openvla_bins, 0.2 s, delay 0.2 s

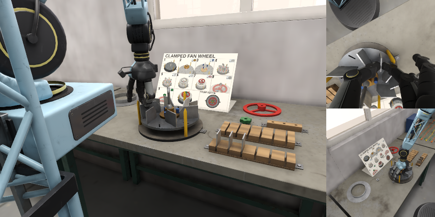R -74 -24 885, 4 93 38, -53 -30 79, 0, tips 0 -11 175, 30 94 176, 0 10 177, -30 95 176. Base. Camera 400, -6 -93 -35

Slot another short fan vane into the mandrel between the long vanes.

128 130 129 128 128 128 0 128 128 128 128 128 128 128 128 128 128 128 128 128 128 128
